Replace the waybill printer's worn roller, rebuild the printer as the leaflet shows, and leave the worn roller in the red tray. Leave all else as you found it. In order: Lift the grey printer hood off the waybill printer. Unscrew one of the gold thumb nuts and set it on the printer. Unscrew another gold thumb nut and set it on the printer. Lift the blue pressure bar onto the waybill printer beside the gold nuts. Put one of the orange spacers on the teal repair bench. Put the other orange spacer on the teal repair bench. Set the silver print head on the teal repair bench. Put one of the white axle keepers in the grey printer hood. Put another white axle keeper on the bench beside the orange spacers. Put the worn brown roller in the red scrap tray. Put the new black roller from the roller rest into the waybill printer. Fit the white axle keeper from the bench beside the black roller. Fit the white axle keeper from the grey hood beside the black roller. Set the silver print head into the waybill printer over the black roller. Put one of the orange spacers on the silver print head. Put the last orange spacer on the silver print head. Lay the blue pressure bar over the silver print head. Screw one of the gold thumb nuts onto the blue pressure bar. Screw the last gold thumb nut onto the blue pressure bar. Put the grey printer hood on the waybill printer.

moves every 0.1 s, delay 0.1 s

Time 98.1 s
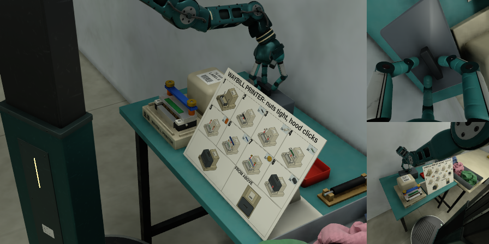C534 R568719632500600499414500551041t500472653i526515653m476514653e498646609

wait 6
R500498500
R500491500e501491500
R500483500e501481500
R500478500e501477500
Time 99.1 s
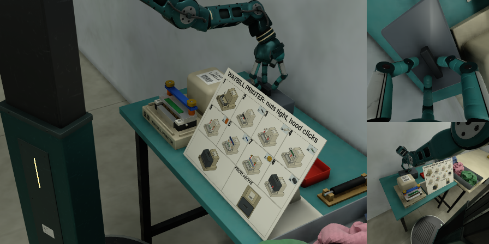C534 R569718632500600499414500551040t500472653i525514653m476514653e498644609

R499481499e500479500
R500487499e500485500
R500495500
hold
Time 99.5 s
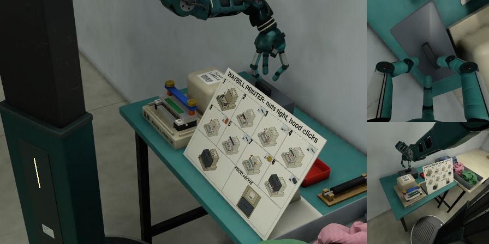C534 R568710632500600499414500551040t500472653i525514653m476514653e498636609

hold
hold
hold
R498494499
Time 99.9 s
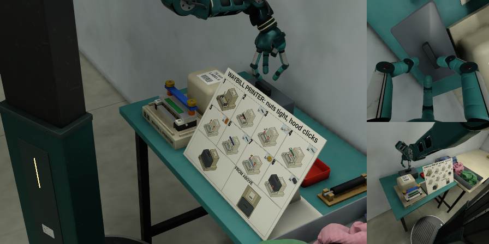C534 R569710632500600499414500551040t500472653i525514653m476514653e498636609

R495488497500502500500
R484484492500505500500
R472481487500508500500t500501500i498499500m501499500
R462480483500510501500t500505499i494496498m506497498
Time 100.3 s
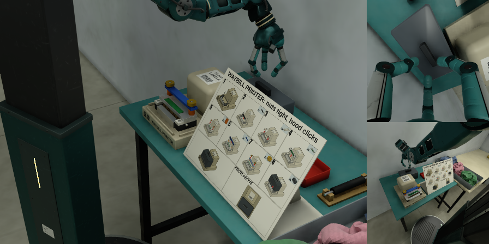C534 R566705631500600499416500554040t500472653i525514653m476514653e494641607

R458481481500512501500t500501500i499499500m501499500
R456483479500513501500
R455484479500513501500
R454486479499513501500
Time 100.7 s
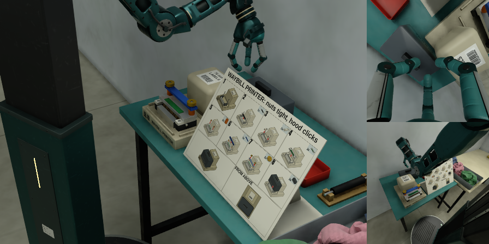C534 R548697623500600500426500567035t500474652i522513652m478513652e480653601

R454489479500513500500
R453493478503514495500
R452497477506514489500
R452505478506513489500
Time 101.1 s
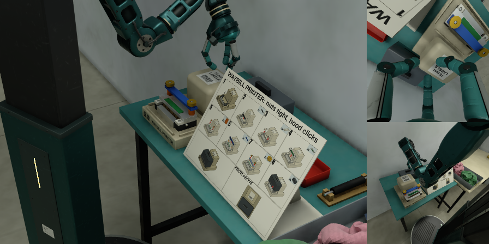C534 R528691614505600502441501581036t500473652i523513653m477513652e465661593

R455515479505512492500
R467529484501510501500
R480540490497507509500
R492544496495503513500
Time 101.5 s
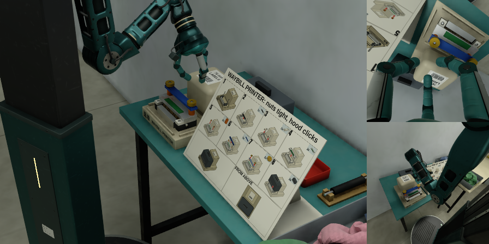C534 R509698605516598507456501590036t500473652i523513653m477513652e445666579

R499540500495501513500
R500529501497500508500
R499517500
R499507499500500500500
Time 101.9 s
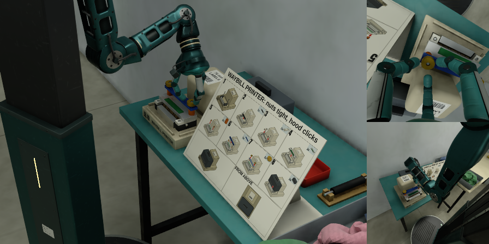C534 R507715604500600500459500591036t500473652i523513653m477513652e447666581

hold
hold
hold
hold
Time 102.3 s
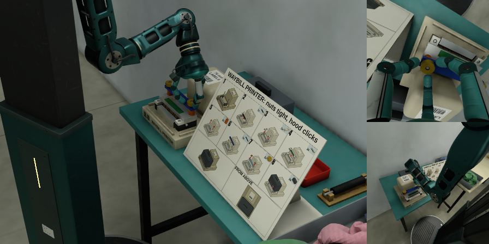C534 R507716604500600500459500591036t500473652i523513653m477513652e447666581

hold
R500501500t500506500i495497500m505497500
R500503500t500511500i490494500m510494500
Rt500512500i489494500m511494500
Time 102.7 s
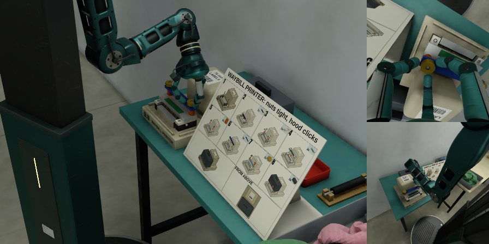C534 R507717604500600500459500591035t500474653i522513653m478513653e447666581

R500501501500498500500t500506497i492495496m508495496
R500501501500491500500t500516490i479488485m520488486
R500502501500480500500t500526483i468481474m531482474
R500501501500465500500t500525485i469482477m530483477
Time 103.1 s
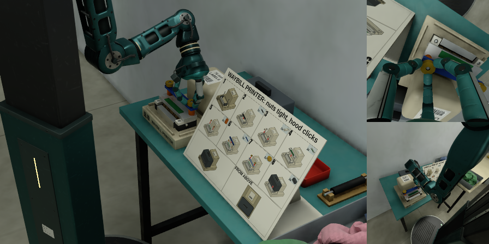C534 R507717604500600500454500589023t500480652i517510653m483510653e446666580

R500499501500452500500t500519489i475486483m524486483
R500499501501446500500t500522488i472484481m527484481
R500500501501445500500t500518491i477487485m523487485
R500499501501448499500t500506497i492495496m509495496
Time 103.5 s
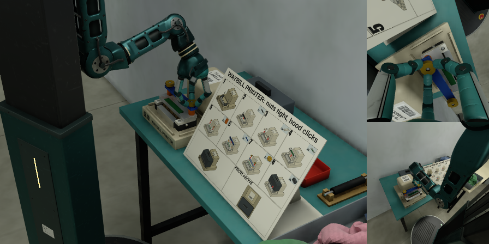C534 R507718604499600500414499551022t500481651i517510652m483510652e438666574

R499499500501452499500t500499500i501500500m500500501
R500500500501481499500t500499500m499500500
R500500500500519499500t500499500i501501500m499501500
R500500500500542500500t500498500i501501500m499501499
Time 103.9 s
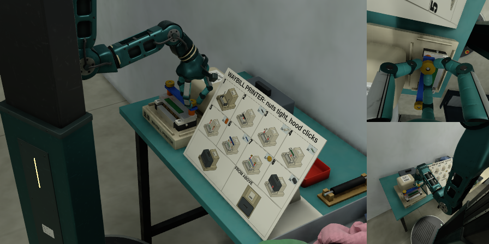C534 R507717604499600500401499483026t500479652i518511652m482510652e431665572

R500500501500550500500
R501500501499552500500m499501499
R501500500499552500500t500501500
R500500500499552500500t500503501i496498500m503499501
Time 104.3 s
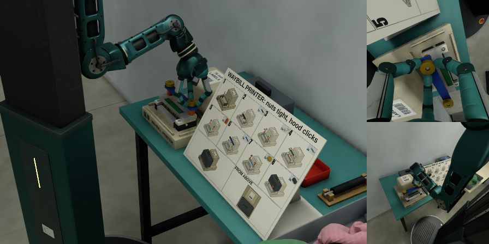C534 R507717604499600501410499543029t500477652i520511652m481511652e439666575

R500500500499552501500t500503501i500500501m502499501
R501499500499529501500t500504501i501500500m503499501
R500500500500487501500t500505498i493496497m506497497
R499500500500458501500t500516492i478487487m519489489
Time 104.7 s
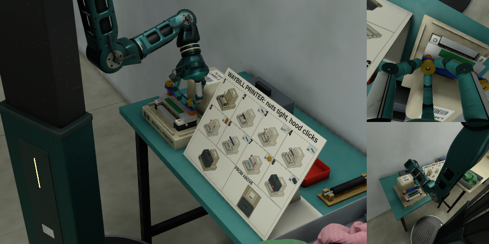C534 R507717604500600500463500593027t500479653i520511653m482511653e448666581

R499499500500448500500t500524485i467481476m529483478
R499499499500447499500t500525485i466481475m530483477
R499499499501448499500t500526485i465480474m531483477
R499499499500449500500t500513494i481489490m517490491
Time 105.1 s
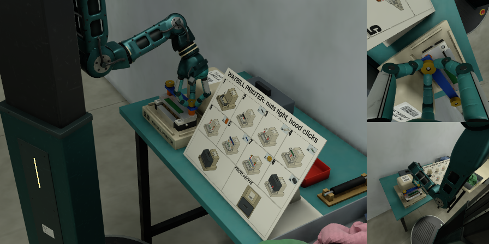C534 R507718604499600500412499547022t500482651i518510652m484509651e438666575

R499499499500450500500t500499500i500500501m500500501
R500498498501467499500t500498500i501500500m499501500
R500499498501504499500t500498500i501501500m499501500
R500500499500534499500t500498500i501501499m499501499
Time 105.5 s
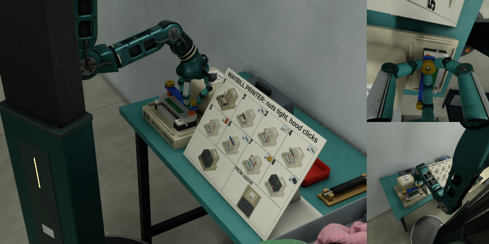C534 R507717604499600500401499484026t500479652i519511653m482510652e432665572

R500500500500548500500i502501500
R501500500500552500500t500499500
R501500501500552500500
R500500501499552500500t500502500i497498500m498501501
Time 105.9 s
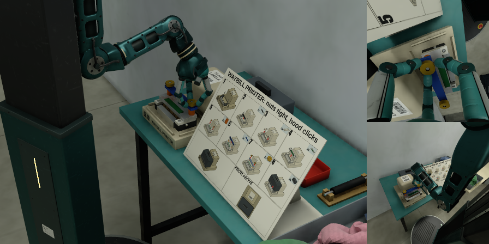C534 R507717604499600501411499545029t500477652i521512652m481511651e437666574

R500500500499552501500t500504500i496498500
R501500501500548501500i496498500
R501499501500528501500t500505498i493496496m507496497
R500499501500509501500t500515492i479488487m521488488
